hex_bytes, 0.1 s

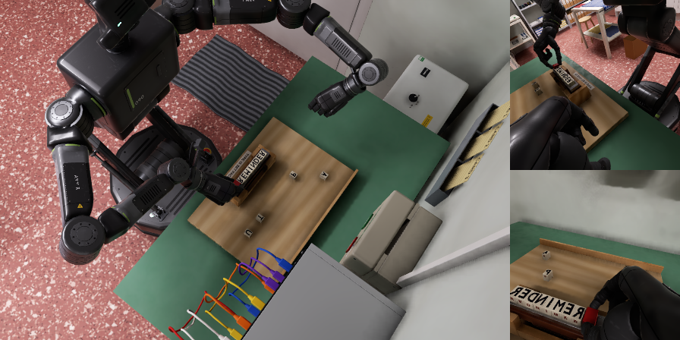R -16 1341 475, 40 84 36, 79 -12 -60, 8, tips 15 30 124, 15 63 125, 7 45 63, -10 44 56, -22 42 50. L 241 1304 739, -18 95 25, 81 0 58, 19, tips 14 -23 124, 15 -71 126, 7 -43 74, -10 -40 66, -22 -39 59. Base. Camera 2246, 3 93 36, 100 -3 0

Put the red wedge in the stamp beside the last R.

8027FE805835809823FFF800800800800800800800800800800800800800800800800800800800800800CC8800800800800800800800800800800800800800800800800800800
